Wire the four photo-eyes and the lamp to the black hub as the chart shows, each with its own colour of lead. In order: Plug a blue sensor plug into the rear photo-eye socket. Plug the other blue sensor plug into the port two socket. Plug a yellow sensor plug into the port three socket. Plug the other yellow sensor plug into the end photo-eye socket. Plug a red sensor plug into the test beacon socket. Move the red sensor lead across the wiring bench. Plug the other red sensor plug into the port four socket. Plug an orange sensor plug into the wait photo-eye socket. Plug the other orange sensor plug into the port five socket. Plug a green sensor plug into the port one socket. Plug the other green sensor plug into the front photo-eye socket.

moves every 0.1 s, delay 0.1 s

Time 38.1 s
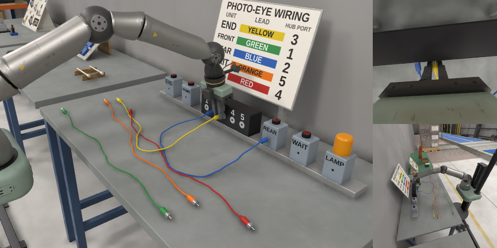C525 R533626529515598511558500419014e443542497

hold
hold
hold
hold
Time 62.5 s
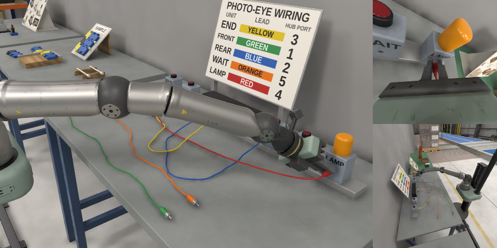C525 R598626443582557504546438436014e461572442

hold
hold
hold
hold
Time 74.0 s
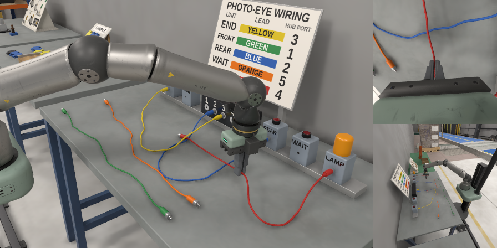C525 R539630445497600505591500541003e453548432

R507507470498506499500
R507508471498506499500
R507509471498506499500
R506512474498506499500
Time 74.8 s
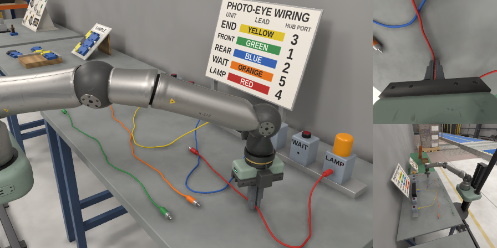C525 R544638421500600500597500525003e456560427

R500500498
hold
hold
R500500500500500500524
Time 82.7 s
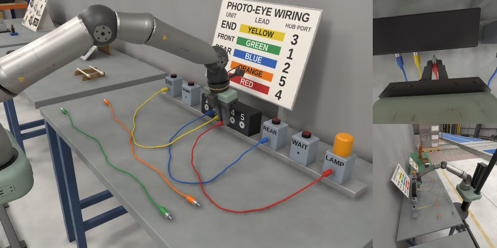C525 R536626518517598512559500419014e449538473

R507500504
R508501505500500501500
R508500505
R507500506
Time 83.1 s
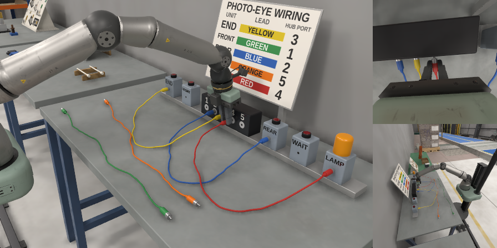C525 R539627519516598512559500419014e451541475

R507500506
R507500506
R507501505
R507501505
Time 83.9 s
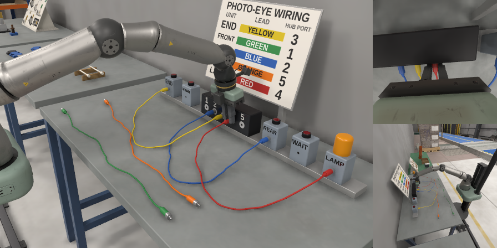C525 R541627521515598512559500419014e453546477

R499501498501500499500
hold
hold
R499501499499500501513
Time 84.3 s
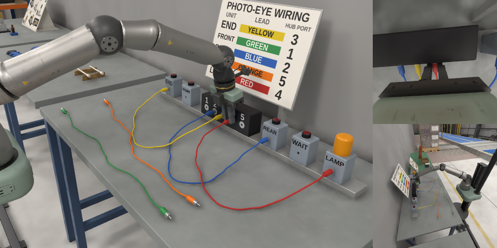C525 R541627521517598513559500419014e452544476

hold
R499500499
hold
R500498500500501500500
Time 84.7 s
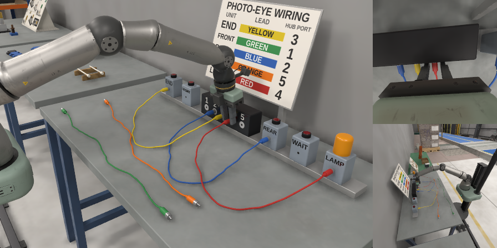C525 R541627520516598512559500419027e452545476

R500493499501504499500
R498486498501507498500
R496480494502511497500
R494478489502515496500
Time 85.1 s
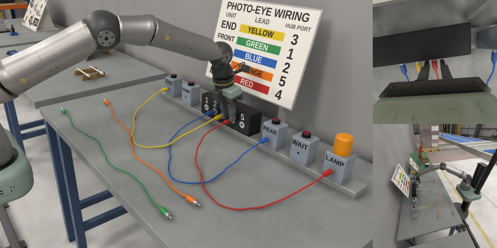C525 R540622520520597512552500415027e451541476

R491482478502517495500
R489488470502517495500
R487492463502517495500
R486496460502517495500
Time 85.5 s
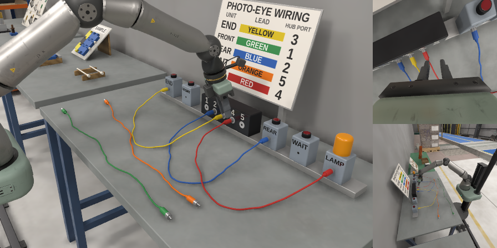C525 R536615509530595509528500404027e442526473

R485498458501517495500
R484499456500517495500
R483499455500517495500
R484500454500517495500
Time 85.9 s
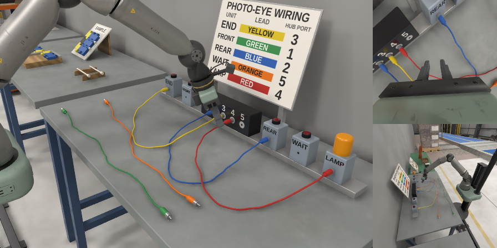C525 R528615490539592501502500400027e432514469

R484502453499517495500
R483503453498517495500
R483502453498517495500
R483503453498517495500
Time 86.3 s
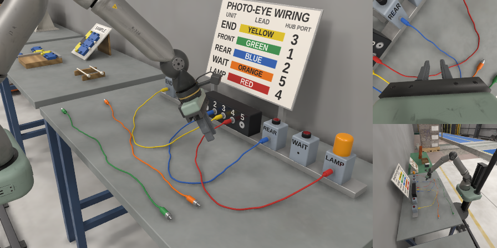C525 R521615469545588489476500403027e424507470

R483505453498517495500
R483506454498517495500
R483508454497518495500
R483511456496517496500
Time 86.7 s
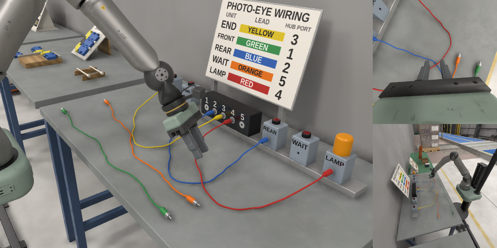C525 R513617448547584474451501413027e420506475

R486518463496516496500
R489524470497515496500
R492523480497511497500
R495517488498507498500
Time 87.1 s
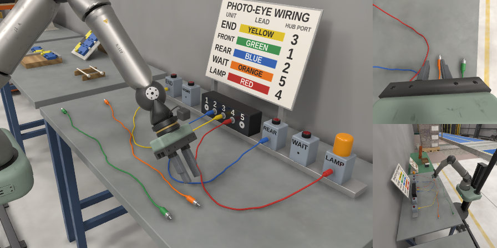C525 R506626433544580459432500427027e424513486

R497509495
R499503498
hold
hold
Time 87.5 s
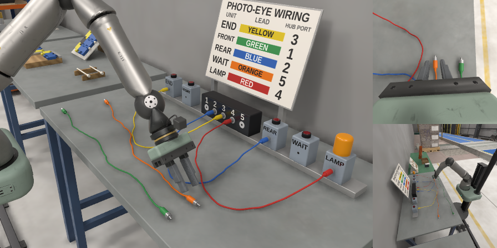C525 R505629430543579456429500430027e428518490

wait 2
R501506499500502500500
R503511497500503500500
R505515496500503500500
R505516496500503500500
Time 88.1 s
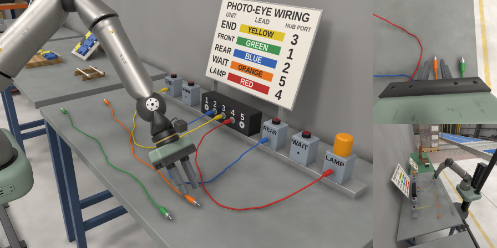C525 R506632430542579455427500431027e430520491

R503514496500503500500
R502510497500502500500
R502505499500501500500
R501502500
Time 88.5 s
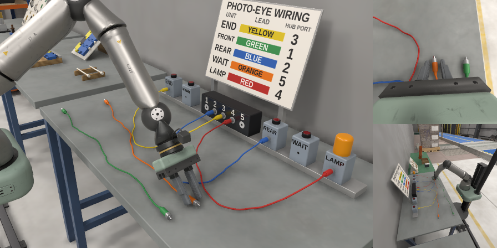C525 R508638428540579454424500435027e434526492

hold
R499500500500500500473
hold
hold
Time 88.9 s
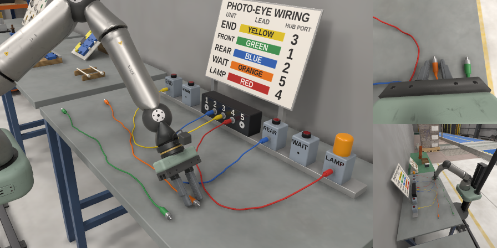C525 R508638428540579453424500435019e434526492

hold
hold
hold
R501489500500497500500
R502476500499493501500
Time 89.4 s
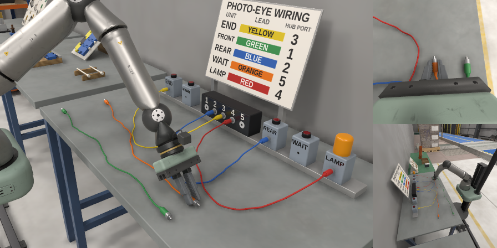C525 R508638428540579454424500435014e434526492

R503466502499488501500
R507463504499485501500
R514469507498483501500
R522479510498482501500
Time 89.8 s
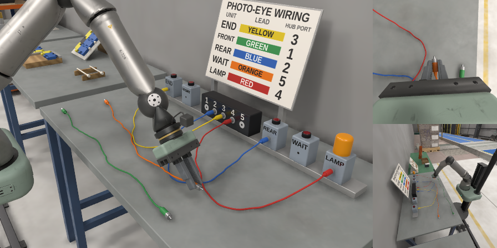C525 R509625429546579460436498423014e427514484

R528487512498482501500
R530491513499482501500
R531494515499482501500
R532496515498482501500
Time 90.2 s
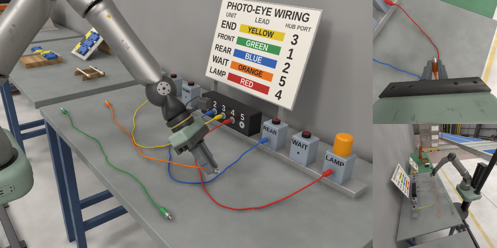C525 R521618434555579471460495409014e426510472

R534498516498482500500
R535499516499482500500
R534500516499482500500
R534501516498482500500e517517459
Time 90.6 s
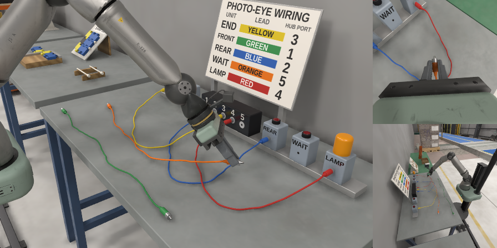C525 R536617441560579485487491401014e432512457

R535502517498482500500e518522460
R535502516499482499500
R534504518499481499500
R534505518498481499500
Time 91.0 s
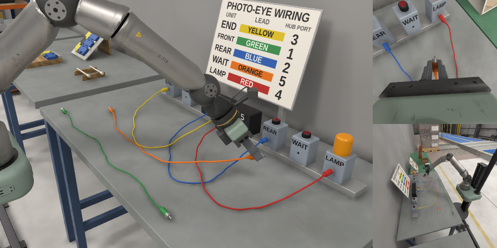C525 R552617448562579499514488402014e440522440

R534506518498482499500
R532508518499482499500
R529514518499483499500
R526518517499485499500
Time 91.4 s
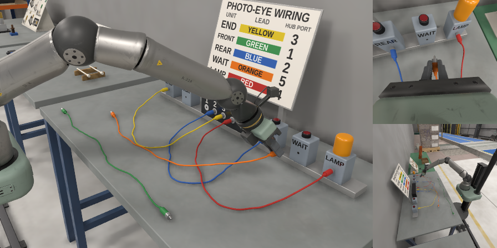C525 R567619456560578515541485410014e449540429

R519518515499488499500
R512514510499492499500
R505508506500496499500
R501503502500499499500
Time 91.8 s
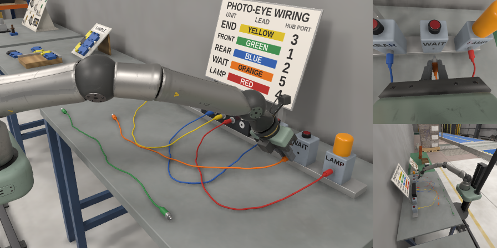C525 R576627461557578524557483420014e456558430

hold
R500499500
R501499501
R504498503
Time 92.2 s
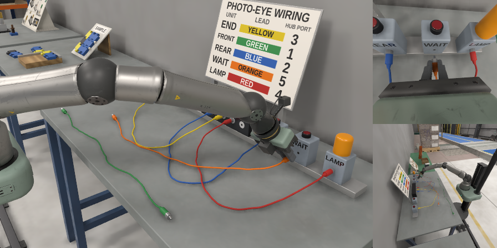C525 R576627462558578525558483420014e456559430

R507497505
R508497506
R508499506
R507500506
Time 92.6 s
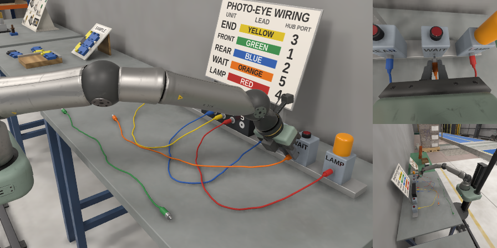C525 R579626464558578525558483420014e458561433

R507500506
R507500506
R507500506
hold
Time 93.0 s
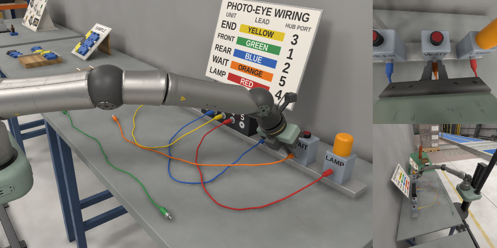C525 R580626465557579524558483420014e459564436

hold
hold
hold
R501500502
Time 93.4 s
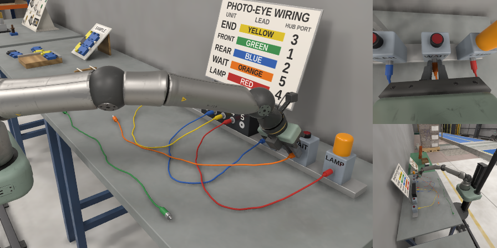C525 R581626465557578525558483420014e460565437

R499500500
hold
R499500500
hold
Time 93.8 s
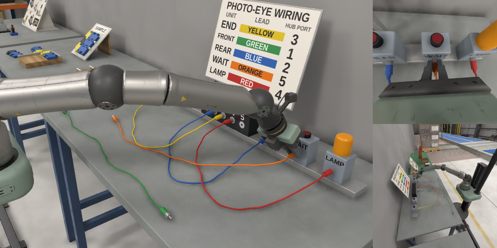C525 R581626465558578525558482420014e459564436

hold
R499500500500500501513
hold
hold
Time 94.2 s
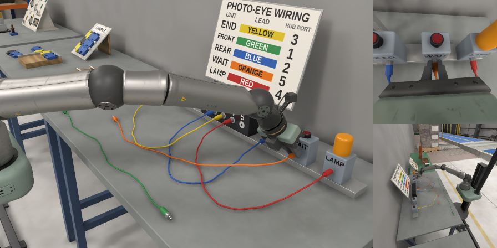C525 R581626466558578525558483420019e459565436

hold
R497496499500498500500
R492489497500494501500
R484482498500490502500
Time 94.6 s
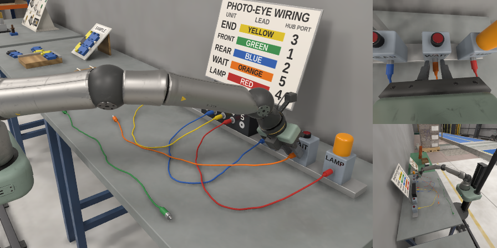C525 R581626466557578526559483421027e459564436

R474478503499486503500
R464480511499484504500
R457487520499485504500
R453493526499486504500e484474481
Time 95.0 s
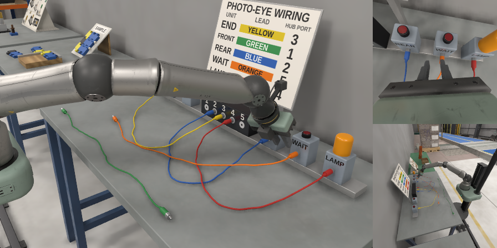C525 R569617467548581535574485434027e454554427

R452495528498487504500e484476484
R452497529498488503500
R452498530499488503500
R453499529499488503500
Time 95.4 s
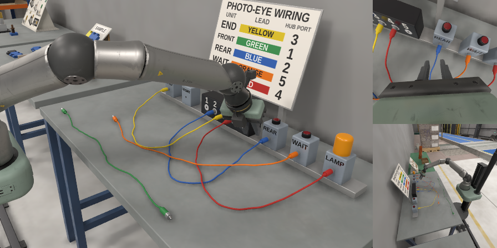C525 R549615480537584541586487450027e447542420

R453499530499488503500
R453500530498489503500
R454500530498489503500
R454500530498489503500e492488503
